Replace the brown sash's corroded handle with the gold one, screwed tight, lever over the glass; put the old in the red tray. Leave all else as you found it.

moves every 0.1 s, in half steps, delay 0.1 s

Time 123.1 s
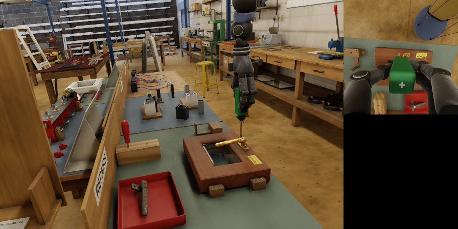C520 R561574474501600498515498401035t500472676i515530678m485529678e631453549

Re508510508
R504496498
hold
hold
hold
hold
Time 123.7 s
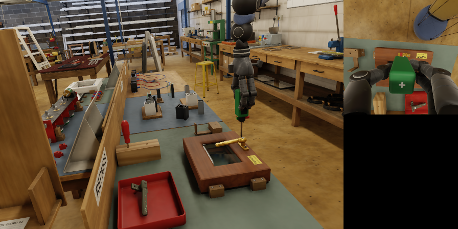C520 R561574474500600498515498401035t500472676i515530678m485529678e631453549

R502496496
R502500496
R504506496
R504508496
R502508498
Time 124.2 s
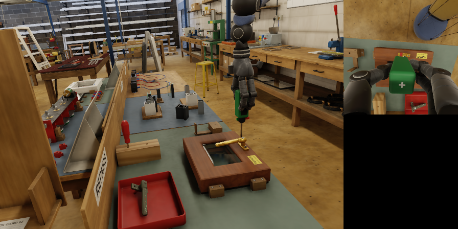C520 R561576474500600498515498401035t500472676i515530678m485529678e631454549

R502510498498500500500
R502510498
hold
R502510498
hold
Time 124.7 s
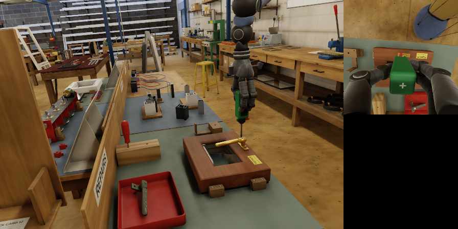C520 R561576474500600498515498401035t500472675i515530678m485529678e631455549

Rt500530488m500476492
R504510498
hold
hold
R504510496
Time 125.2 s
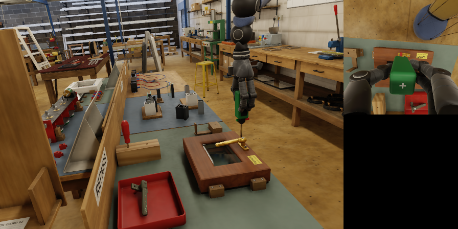C520 R561576474500600497515497401035t500472675i515530678m485530678e631455549

hold
hold
R504510498
hold
hold
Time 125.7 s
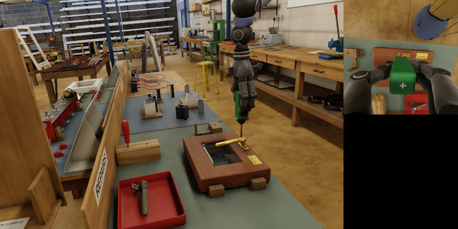C520 R561577474500600498515498401035t500472675i515530678m485530678e631455549

hold
R504510498
hold
R504510496
hold
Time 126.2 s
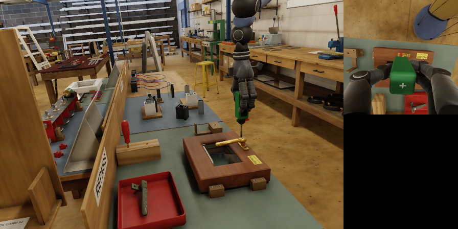C520 R561577474500600498515497401035t500472675i515530678m485530678e631455549

hold
hold
R504508498
hold
hold
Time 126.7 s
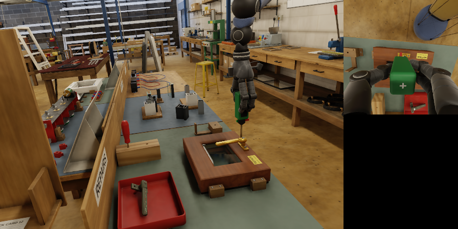C520 R561577474500600498516498401035t500472675i515529678m485530678e630455549

R506492498
R504476496
R504454490
R505434480
R509438458502502500500e494464486
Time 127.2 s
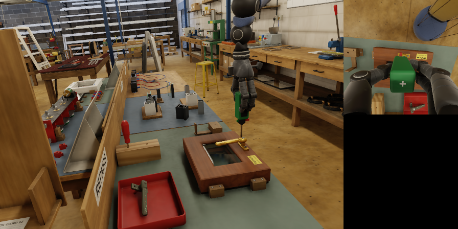C520 R561573473501600497516497401035t500472676i515529678m485530678e632452549

R513478442e465474477
R507510452e466496485
R503528472
R504530488
R504522496500500500500
